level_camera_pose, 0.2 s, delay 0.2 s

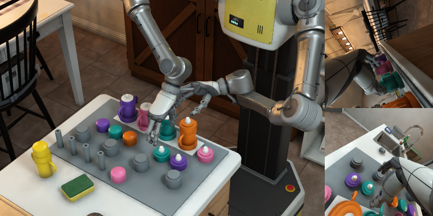R -35 1245 1400, -1 100 1, -63 0 -77, 93, tips 10 -3 134, 26 106 136, 7 106 135, -11 43 71. L 47 1281 1575, -69 32 -65, 69 0 -72, 69, tips 12 -9 134, 25 -93 136, 7 -94 135, -11 -94 131. Base. Camera 1366, -2 63 78, 100 3 0
R491811600499600501437500423093t500500500i500500500m500500500r500500500 L512820644431532435569500428069t500500500i500500500m500500500r500500500 B500500500

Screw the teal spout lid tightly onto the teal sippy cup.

R489822599500600500467500406093i500501500r500500499
